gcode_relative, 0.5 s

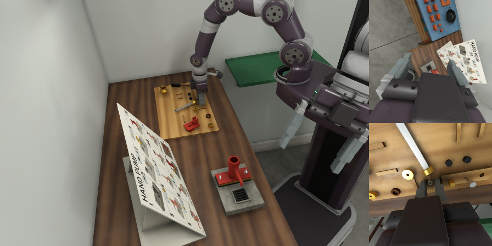R 231 -522 29, 0 0 -100, -50 -87 0, 24. L 518 140 403, 51 -5 -86, 42 -86 29, 94. Base. Camera 909 292 815, -43 -62 -66, -77 63 -8

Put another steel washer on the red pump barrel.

T1 G91 G1 X0.2 Y0.4 Z-1.2 A0.0 B0.0 C0.0 S0.0
